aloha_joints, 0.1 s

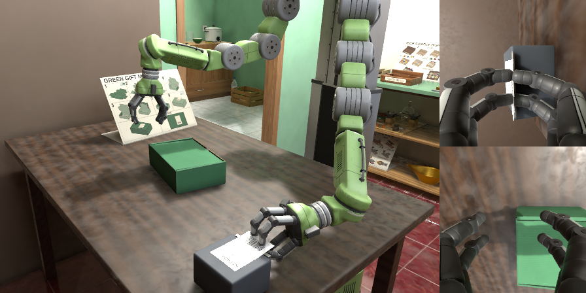R joints -3 25 43 37 41 -120 -137, 656 -171 169, 12 0 -99, -99 -1 -12, 73, tips 18 -44 147, 18 45 146, -18 45 146, -18 -44 147. L joints 49 27 9 26 113 -63 -99, 628 519 77, 97 -10 -20, -20 2 -98, 0, tips 18 5 129, 18 -7 130, -18 -6 130, -18 6 130. Torso joints 708. Base. Camera 1002 1071 544, -43 -83 -35, -89 45 2
[0.856, 0.478, 0.159, 0.454, 1.975, -1.105, -1.724, 0.00, 0.018, 0.005, 0.129, 0.018, -0.007, 0.130, -0.018, -0.006, 0.130, -0.018, 0.006, 0.130, -0.048, 0.428, 0.743, 0.651, 0.710, -2.095, -2.393, 0.58, 0.018, -0.044, 0.147, 0.018, 0.045, 0.146, -0.018, 0.045, 0.146, -0.018, -0.044, 0.147, 0.708, 0.000, 0.000, 0.000]

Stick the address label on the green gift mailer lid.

[0.854, 0.441, 0.202, 0.480, 1.943, -1.095, -1.686, 0.00, 0.018, -0.005, 0.121, 0.018, 0.014, 0.115, -0.018, 0.014, 0.115, -0.018, -0.013, 0.116, -0.048, 0.429, 0.743, 0.650, 0.710, -2.095, -2.393, 0.58, 0.018, -0.045, 0.147, 0.018, 0.045, 0.146, -0.018, 0.045, 0.146, -0.018, -0.044, 0.147, 0.708, 0.000, 0.000, 0.000]
